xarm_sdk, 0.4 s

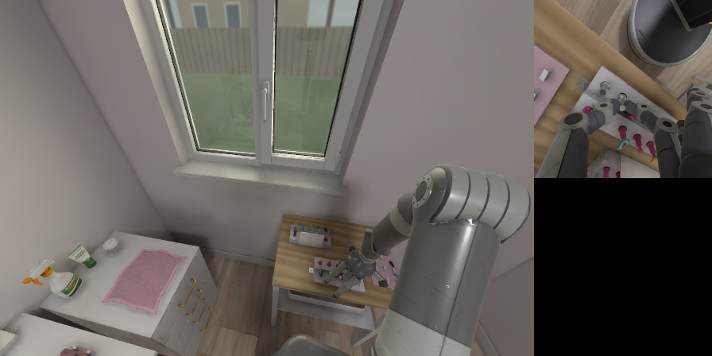R 477 -39 59, -4 4 -100, -69 72 6, 4, tips 0 -16 175, 30 110 169, 0 11 177, -30 108 169. Base. Camera 21 187 890, 74 28 -62, 35 -94 0
arm.set_servo_cartesian([477.1, -39.1, 59.2, 176.8, 0.1, -136.2])
arm.set_gripper_position(23)
arm.move_thumb(0.0, -16.2, 175.3)
arm.move_index(30.3, 109.8, 169.0)
arm.move_middle(0.0, 11.2, 177.1)
arm.move_ring(-30.3, 108.1, 169.1)
base.move(0.0, 0.0, 0.0)

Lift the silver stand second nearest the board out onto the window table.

arm.set_servo_cartesian([453.2, -47.9, 82.1, 176.3, 0.3, -136.6])
arm.set_gripper_position(0)
arm.move_thumb(0.0, -9.1, 172.0)
arm.move_index(30.3, 101.2, 174.0)
arm.move_middle(0.0, -1.5, 171.4)
arm.move_ring(-30.3, 96.8, 175.9)
